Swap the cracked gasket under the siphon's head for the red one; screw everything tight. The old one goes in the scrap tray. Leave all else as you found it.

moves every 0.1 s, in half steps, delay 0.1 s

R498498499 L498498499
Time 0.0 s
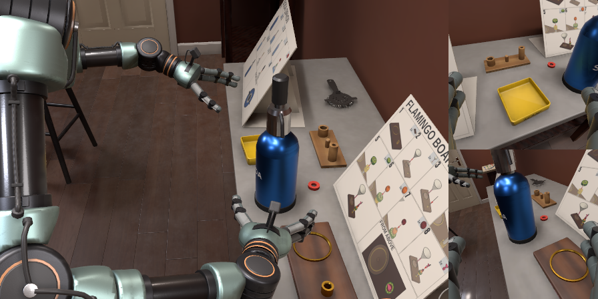C536 R523659422523526594595513473126t500425646i512574647m488574647e441610344 L501659537587538470467502406126t500575645i512426647m488426647e375623532

B498503497
B493512489
B485524478
B478535468
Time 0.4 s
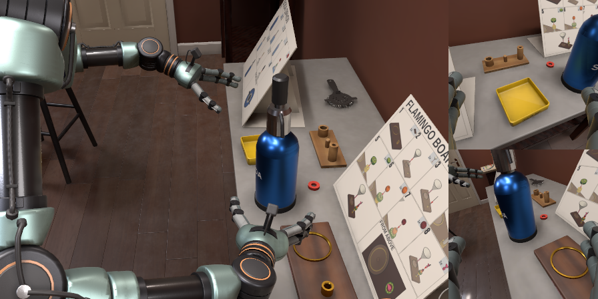C536 R521660421525526593595514471126t500425646i512574647m488574647e438610344 L502659536587539468465502406126t500575645i512426647m488426647e375623534

B472545458
L489498508 B469552452
B467555449
B467557448
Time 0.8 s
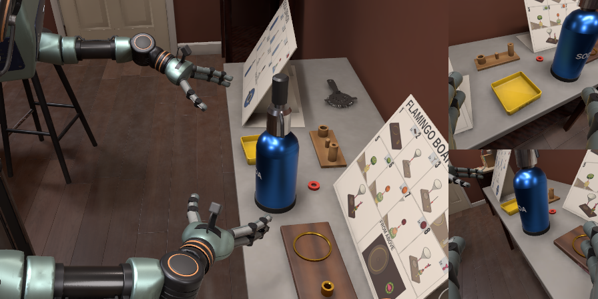C536 R498658422536526590591513460126t500425646i512574647m488574647e411610354 L493659539582538458454502411126t500575645i512426647m488426647e369623549

B468555449
B472548456
R502500501 B475540462
B482530472
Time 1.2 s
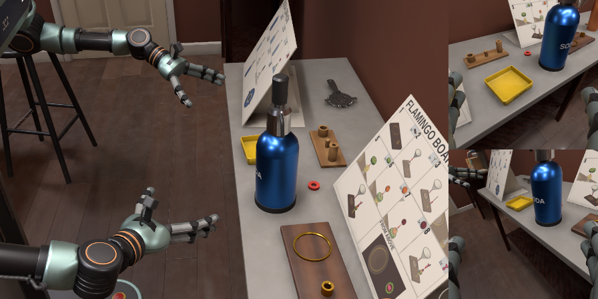C536 R475659426548526584584513448126t500425646i512574647m488574647e378610371 L486659543576538447442502419126t500575645i512426647m488426647e364623570

B488519482
hold
hold
hold
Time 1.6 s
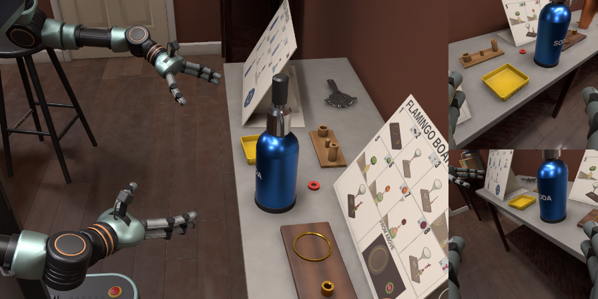C536 R468658428552526581582513444126t500425646i512574647m488574647e366610379 L484659544573538444438502421126t500575645i512426647m488426647e363623579

hold
hold
hold
R512484506506496514500t500506500i500494500m500494500 L504496497501502498500t500498500i500501500m500501500
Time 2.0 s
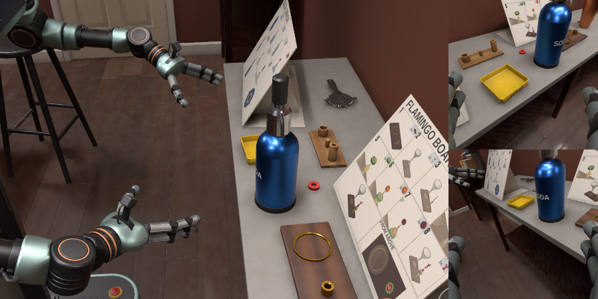C536 R469659427552526582582513444126t500425646i512574647m488574647e366610379 L485659543573538444438502421126t500575645i512426647m488426647e364623578

R534470508514492530500t500512500i500488500m500488500 L514496487502504496500t500493503i500506502m500506502
R559452512517490547500t500511500i500489500m500489500 L523496476505508496500t500498500i500503500m500503500
R574442518514490556500t500509499i500490499m500490499 L528496472505510496500t500493502i500506502m500506502
R582432524507492562500t500507500i500489500m500489500 L530494468500512496500t500501498i500499499m500499499
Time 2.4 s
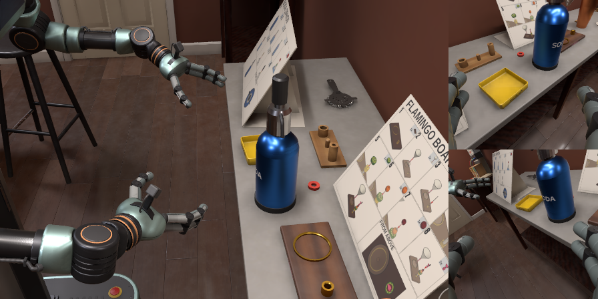C536 R477652429540530587579537451108t500437646i512562647m488562647e374612379 L488659540572538442435505424124t500571647i512430647m488430647e366625576

R587426528501496564500t500506500i500489500m500489500 L529494465497514496500t500495501i500504501m500504501
R593418534494504564500t500506500i500488500m500488500 L531494462496514498500t500503499i500498499m500498499
R599416535486512563500t500507500i500491500m500491500 L533494461496514498500t500503499
R603414536482520562500t500507500i500496500m500496500 L535494457494514499500i500497499m500497499
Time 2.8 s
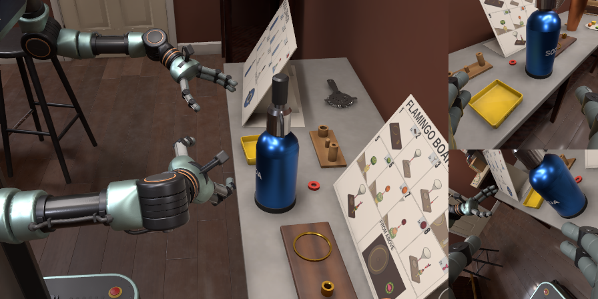C536 R495638435523544587555567451086t500445646i512548647m488548647e398616386 L494658532567535435429505430121t500569647i512431648m488431648e375628569

R602414538479528559500t500508500i500497500m500497500 L535494457492514498500
R597412543476536555500t500498500 L535492457492512498500
R592412549475542553500t500505500i500491499m500491499 L534490459494512499500
R585414559475548553500t500503500i500499500m500499500 L532488458494512499500
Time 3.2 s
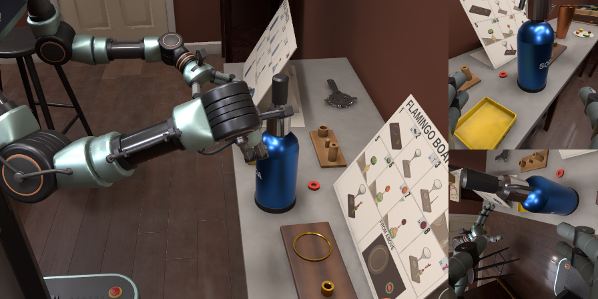C536 R516621443517565574513573433078t500450646i512544647m488544647e427611401 L502657523561531427423503436125t500572646i512429647m488429647e386629563

R576420566475552553500i500499500m500499500 L532490458496510500500
R565424576472558551500t500502499i500503500m500503500 L531488457496510500500
R552432583466562550500i500502500m500502500 L532486455496510500500
R531450585460562547500t500501500 L529486456496510500500
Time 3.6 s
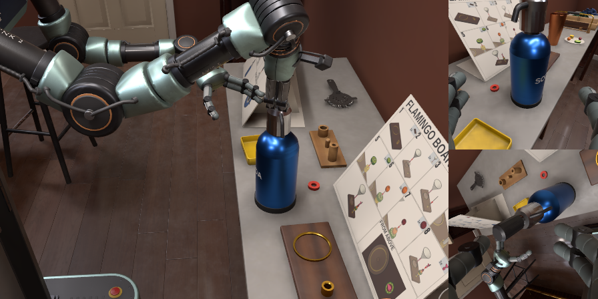C536 R531606457514583555461555426071t500454645i512543647m488542647e449595422 L510655514555528421418501443125t500572646i512429647m488429647e397628556

R514464583457558541500 L525488459498510499500
R499478576454554533500 L522488462498508499500
R489490566452548525500 L519486463498508499500
R483500547456538516500 L516488468500506500500
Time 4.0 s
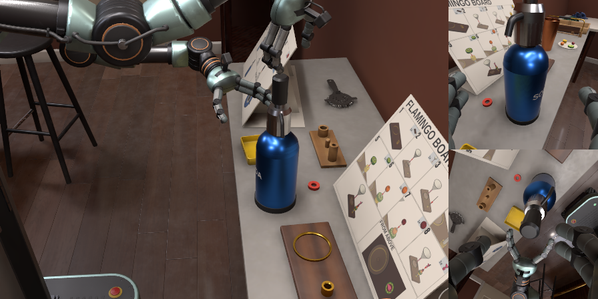C536 R534600473504597523423518439072t500455646i512543647m488543647e458574444 L515653505550526417415500448125t500572646i512429647m488429647e406626551

R482502531464528509500 L512490477500504500500
R487502516476516503500 L505494485
R490502506488508501500 L500496491
hold
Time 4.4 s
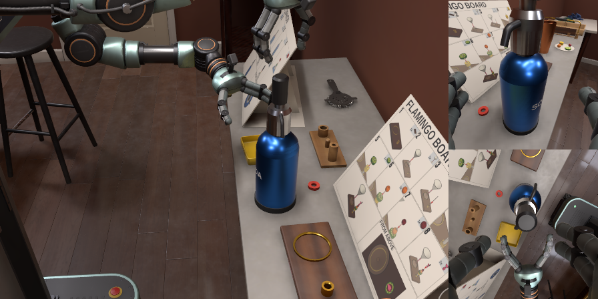C536 R532601479500600500413500451072t500455646i512543647m488543647e458564456 L518651501548526416413500450125t500572646i512429647m488429647e410624548

hold
hold
hold
hold
R493498496 L496496498
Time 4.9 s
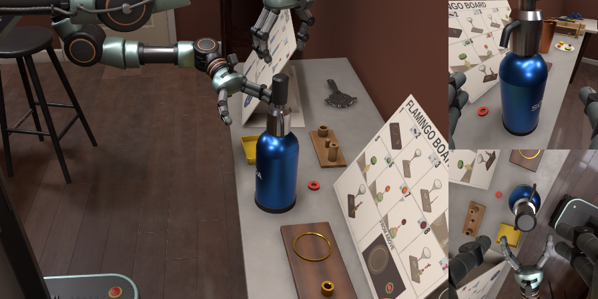C536 R532601478500600500412500452072t500455646i512543647m488543647e458564456 L518651501548526416413500450125t500572646i512429647m488429647e410624548

hold
L496496498
hold
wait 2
R496504498e504496497 L498506499e506506501
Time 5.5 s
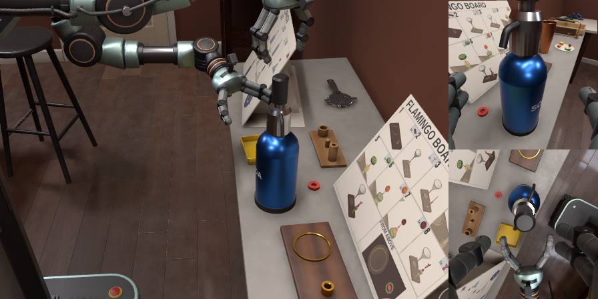C536 R531601478500600500413500452072t500455646i512543647m488543647e457565456 L517651501548526416413500450125t500572646i512429647m488429647e410625548

R496520498e504512497 L498520499e506520501
R496538498e501530498 L498536499e506534501
R496550498e501542498 L498548499e508540502
R496550498e501542498 L498550499e508540502
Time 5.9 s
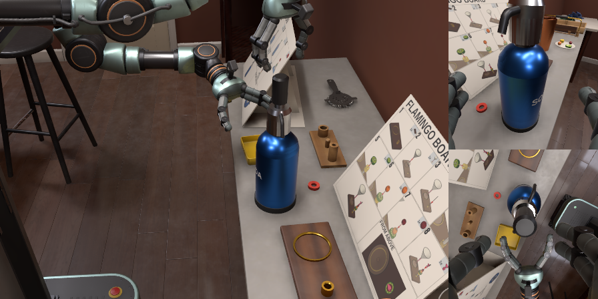C536 R531607478500600500412500452072t500455646i512543647m488543647e458569456 L517657501548526416413500450125t500572646i512429647m488429647e410628548

R494544499e501538498 L498544499e506540501
R494538499e503534499 L498538499e506540501
R494538499e503534499 L496536500e506540501
R496538498e504532497 L496536498e506538501
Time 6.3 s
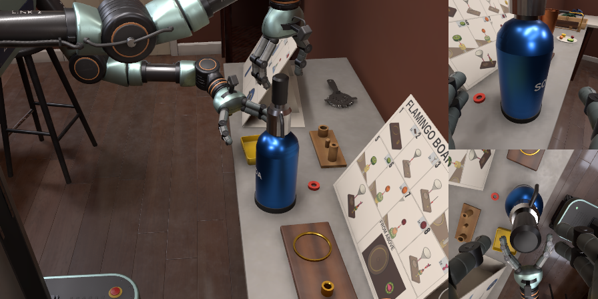C536 R531616478500600500412500452072t500455646i512543647m488543647e457578456 L518667501548526416413500450125t500572646i512429647m488429647e411637548

R496532498e504528497 L498532499e504540500
R496518498e504518497 L498520499e504534500
hold
R495498497500500500500
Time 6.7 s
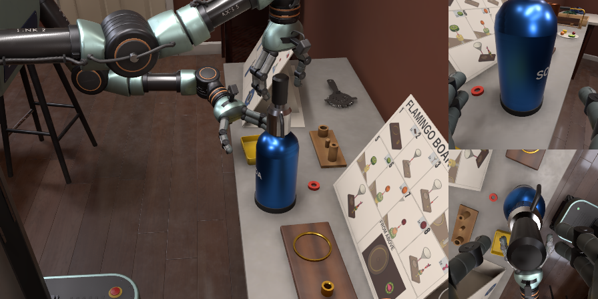C536 R531622478500600500413500452072t500455646i512543647m488543647e457585456 L518672501548526416413500450125t500572646i512429647m488429647e410645548

hold
hold
R496502498i500499500m500499500 L500500496t500499500
R495516497t500503500i500498500m500498500 L510504480t500497501i500501501m500501501
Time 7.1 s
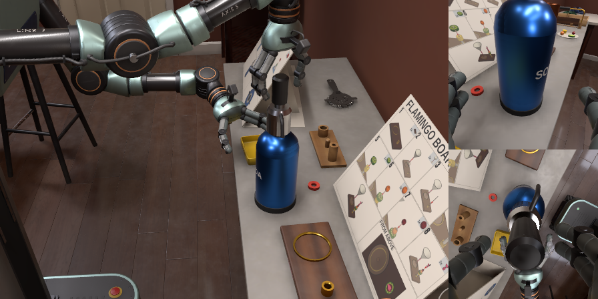C536 R531622478500600500413500452072t500455646i512543647m488543647e458586456 L517672501548526416413500450125t500572646i512429647m488429647e410646548

R493534496500502500500t500511499i500492500m500492500 L519508463t500488503i500508502m500508502
R493548496t500503500i500497500m500497500 L530514441t500497501i500502501m500502501
R493554496t500511498i500491499m500491499 L536520429t500489502i500508502m500508502
R495544497t500496500i500502500m500502500 L537518427t500504498i500499498m500499498
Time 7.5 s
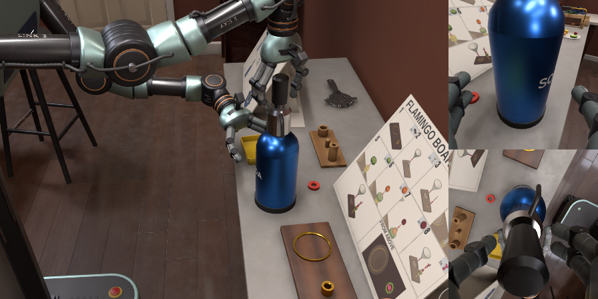C536 R531628478500600500412500452060t500461645i512539647m488539647e457590456 L521674494548526416413500450114t500564648i512434648m488434648e415643544

R496534500 L534518432t500497500i500502500m500502500
R496518500t500494501 L527514447t500487501i500510501m500510501
L519510463t500504499i500498499m500498499
L507502481t500508498
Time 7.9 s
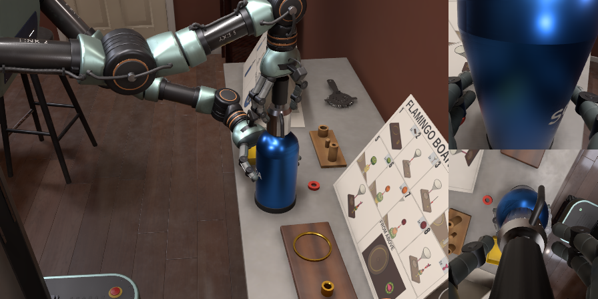C536 R530636478500600500412500452064t500459645i512540647m488540647e455594456 L529679480548525416413500450106t500560648i512437648m488437648e426636537

L501498494t500512497
Lt500505499
Rt500504500i500496500m500496500 Lt500494499i500502499m500502499
Rt500512500i500488500m500488500 Lt500484500i500511500m500511500
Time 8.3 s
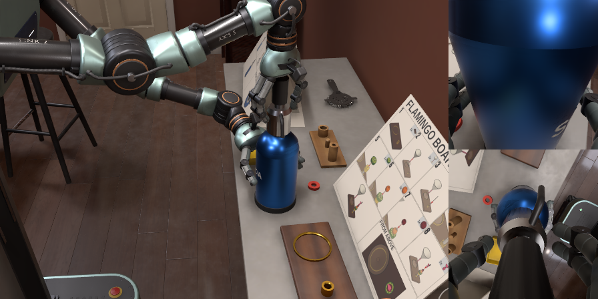C536 R530636478500600500412500452065t500458646i512540647m488540647e455594456 L531679478548526416413500450118t500569646i512434647m488434647e429633536

Rt500512500i500488500m500488500 Lt500487500i500511500m500511500
Rt500508500i500493500m500493500 Lt500492500i500511500m500511500
Rt500505498i500499499m500499499 Lt500505500i500511500m500511500
Rt500515496i500492498m500492498 Lt500502501i500502500m500503500
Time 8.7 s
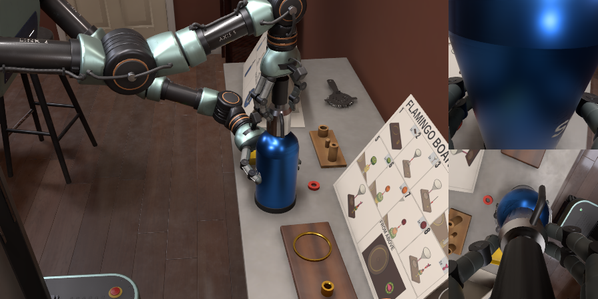C536 R531636478500600500412500452048t500466646i512531647m488531647e455594456 L531679478548526416413500450095t500556646i512444647m488444647e429634536

Rt500524492i500484495m500485495 Lt500489502i500508501m500509501
Rt500524492i500483495m500483495 Lt500476501i500517501m500518501
Rt500527491i500480495m500480495 Lt500474500i500520500m500521500
Lt500472498i500525498m500526498
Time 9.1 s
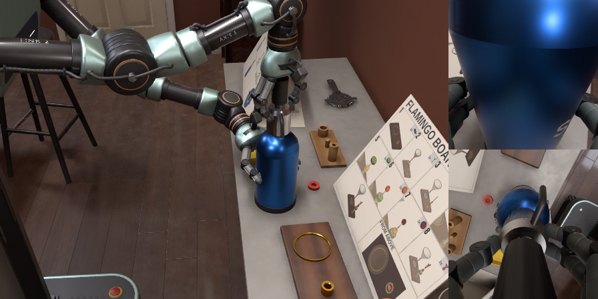C536 R531636478500600500412500452045t500468645i512530646m488530646e455594456 L531679478548526416413500450093t500556647i512447647m488446647e429634536

hold
hold
L496496500500502500500m500525499
hold
hold
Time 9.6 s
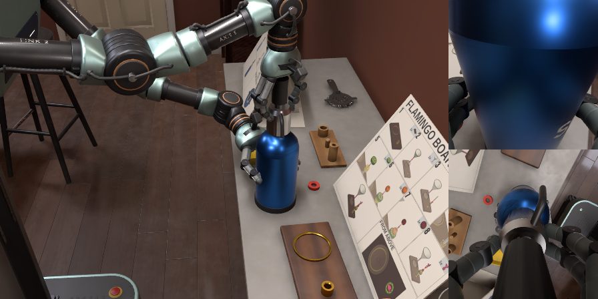C536 R531636478500600500412500452045t500468645i512530646m488530646e455594456 L531679478548526416413500450092t500556646i512448647m488447646e429633536

hold
hold
L493496501
L493494501
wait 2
R494496499500454500500
R494496499500408500500
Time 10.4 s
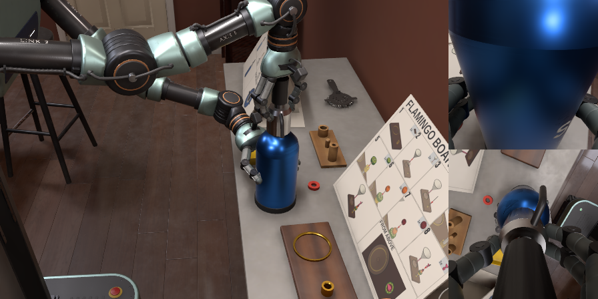C536 R531636478500600500412500452045t500468645i512530646m488530646e455594456 L531679478548526416413500450092t500556646i512448647m488447646e429634536

R495496497501384498500
R497496496501380498500i500479494m500483495 L493494501
R497496496501382498500
R499496497501380498500
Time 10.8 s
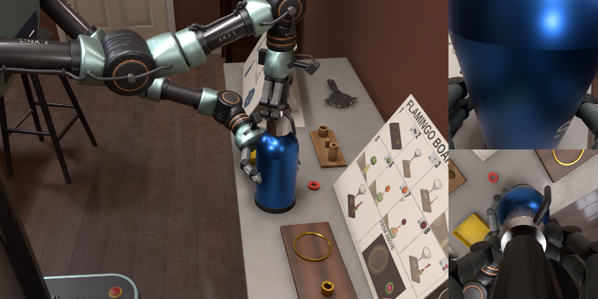C536 R530636478499600500464500407044t500469645i512531646m488529646e455595456 L531679478548526416413500450092t500556646i512448647m488446646e429634536

R498496499501380498500
R500496500501380498500
R499496502500378500500
R499496502500378500500
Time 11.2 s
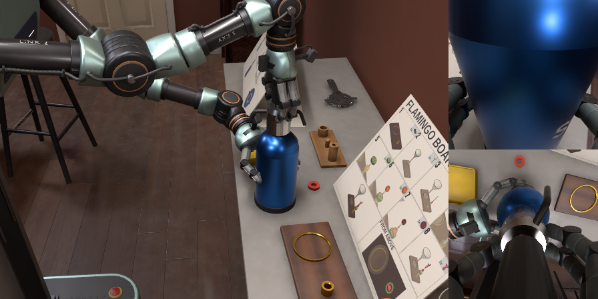C536 R530636477500600500535500406044t500469645i512531646m488529646e455595456 L531679478548526416413500450092t500556646i512447647m488446646e429633536

R498496504503380499500
R496496503503382499500
R496496503502382501500
R496496503500378500500
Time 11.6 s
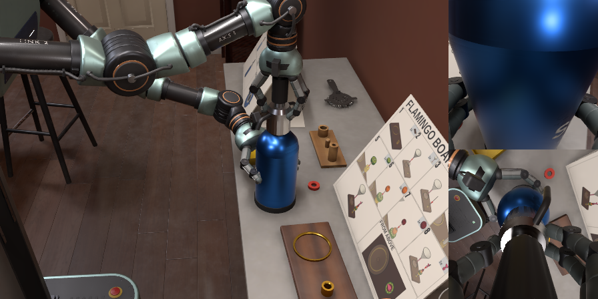C536 R530636477500600500596500473044t500469645i512531646m488528646e455595456 L531679478548526416413500451092t500556646i512447647m488446646e429633536

R495496504500382500500
R494496504500382500500
R494496504502382501500
R494496504502382501500
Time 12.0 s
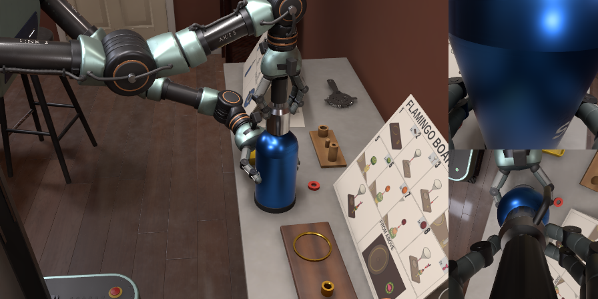C536 R531636477500600500584500554044t500469645i512531646m488528646e455595456 L531679478547526416413500451092t500556646i512447647m488446646e429634536

R492496503500380500500
R492496503500380500500
R492496503499380502500
R493496501499380502500
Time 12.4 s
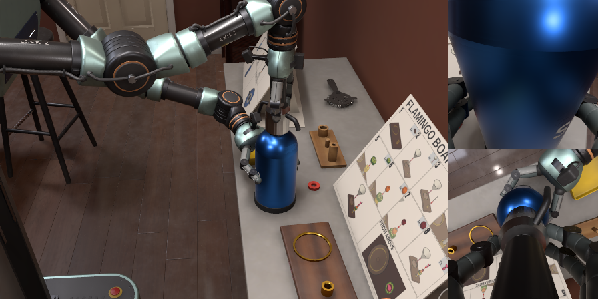C536 R531635478500600500518500598044t500469645i512531646m488528646e455595456 L530679478547526416413500451092t500556646i512447647m488446646e429634536

R494496499500380500500
R494496499500380500500
R492496498500382500500
R492496498500380500500t500519495i500484496m500487497
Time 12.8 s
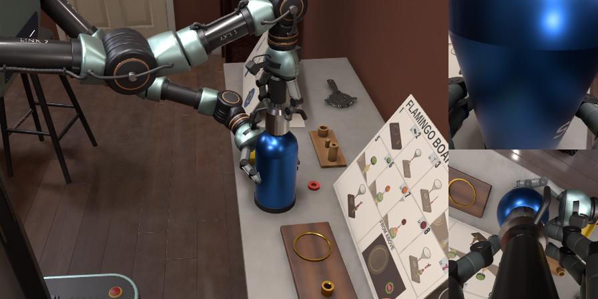C536 R531635478500600500439500579044t500469645i512531646m488528646e455594456 L530679478548526416413500451092t500556646i512448647m488446646e429634536

R492496498500380500500t500507499i500494499m500495499
R493496496500390500500t500499500i500501500m500501500
R495496497501428498500t500498500i500502500m500502500
R496496495501470498500t500498500i500503500m500503500
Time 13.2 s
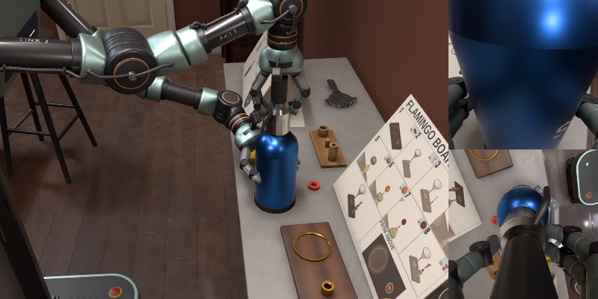C536 R531635478499600500400499509046t500467645i512531646m488529646e455594456 L531679478548526416413500451092t500556646i512447647m488446646e429634536

Rt500497500i500504500m500504500
Rt500494500i500506500m500509500
Rm500507500
Rt500497500
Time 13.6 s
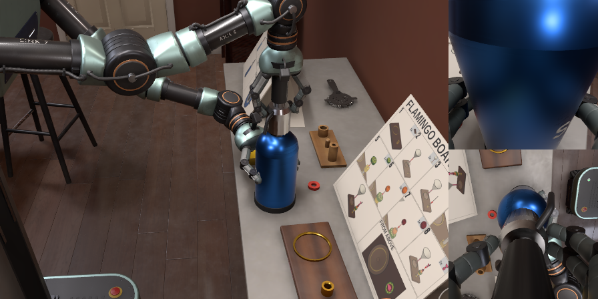C536 R531635478500600500400500496053t500464645i512535646m488533646e455594456 L531679478548526416413500450092t500556646i512447647m488446646e429634536

hold
R493496501
hold
hold
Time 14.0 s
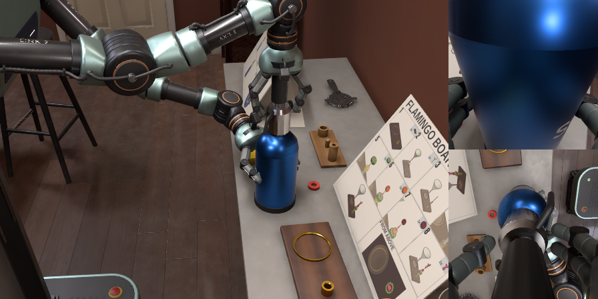C536 R530635478500600500400500496061t500460645i512538646m488539646e455595456 L531679478548526416413500451092t500556646i512447647m488446646e429634536

hold
R494466499
R494440499498508499500
R496448500498546499500
R496480500500588500500
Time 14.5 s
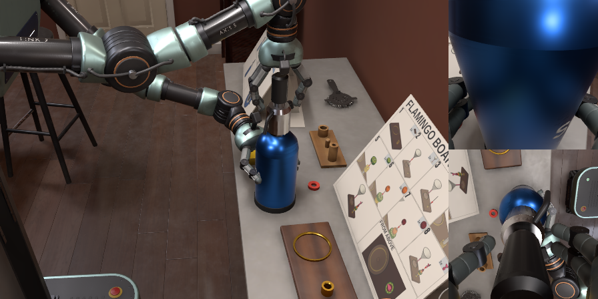C536 R530629478500600500400500498061t500460645i512539646m488539646e456592456 L531679478548526416413500451092t500556646i512447647m488446646e429634536

R496496500500608500500
R495498497500614500500
R494496499500616500500
R494498499500614500500
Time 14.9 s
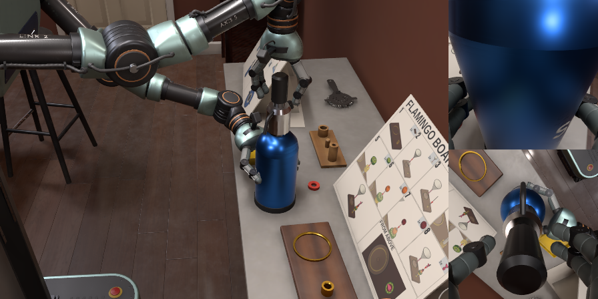C536 R530627478500600500422500563061t500460645i512539646m488539646e456590456 L531679478548526416413500451092t500556646i512447647m488446646e429634536

R496496500500616500500
R494498499500614500500
R495498497500616500500
R495498497500616500500
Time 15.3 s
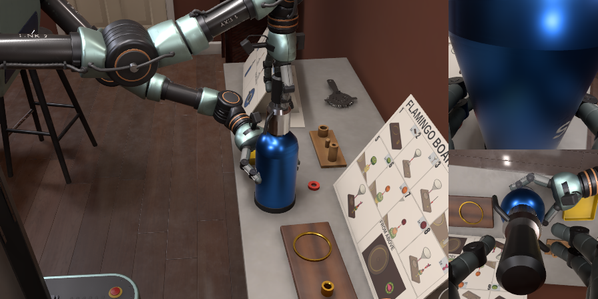C536 R531627478500600500492500600061t500460645i512539646m488539646e456590456 L531679478548526416413500451092t500556646i512447647m488446646e429634536

R495496497498616499500
R494498499498616499500
R493498501500618500500
R496498500501614498500
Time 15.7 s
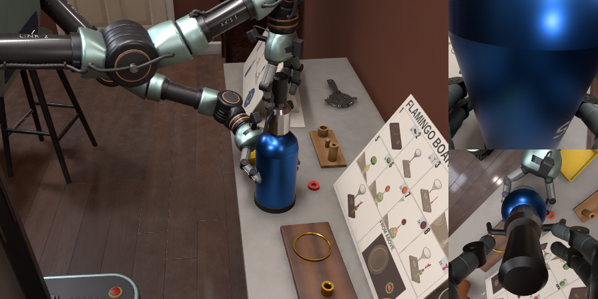C536 R530627478500600499568501573061t500460645i512539646m488539646e456590456 L531679478548526416413500451092t500556646i512447647m488446646e429634536

R495496497501614498500
R494496499500614500500
R494496499500614500500
R496498500500616500500
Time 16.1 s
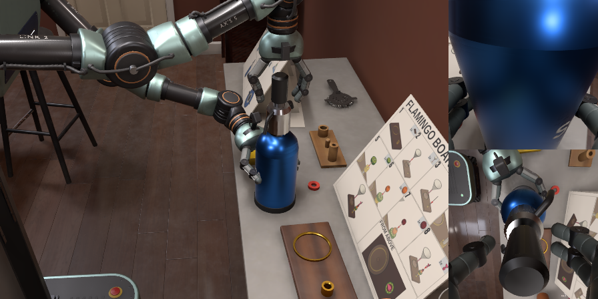C536 R530627478500600500600500501061t500460645i512539646m488539646e456591456 L531679478548526416413500451092t500556646i512447647m488446646e429634536

R494498499500618500500
R494500499498608499500
R494524499498570499500
R496546500t500504500i500496500m500496500
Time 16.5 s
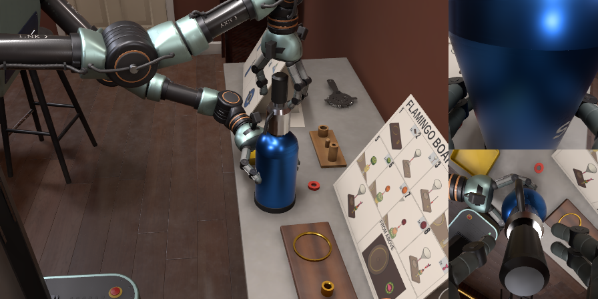C536 R530627478500600500576501435061t500460645i512539646m488539646e456591456 L531679478548526416413500451092t500556646i512447647m488446646e429634536

R496542500t500512500i500488500m500488500
R494520499t500512500
R494504499t500502500i500498500m500498500
Rt500509498i500494499m500494499
